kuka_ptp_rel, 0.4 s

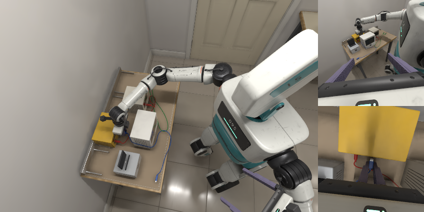R joints 74 37 -77 65 -107 85 60, 593 -301 45, 6 -3 -100, -55 -84 -1, 16. L joints 3 58 55 144 -48 93 -4, 248 202 360, 31 -78 -55, -92 -40 4, 128. Torso joints 326. Camera 507 182 1142, -14 -45 -88, -93 38 -4

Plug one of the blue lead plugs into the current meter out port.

R: PTP_REL {A1 0.20, A2 -1.03, A3 -0.07, A4 -2.30, A5 0.00, A6 -0.12, A7 -0.89}
R: GRIP(8.6)
L: PTP_REL {A1 0.00, A2 0.04, A3 -0.07, A4 -0.01, A5 -0.04, A6 -0.05, A7 -0.01}
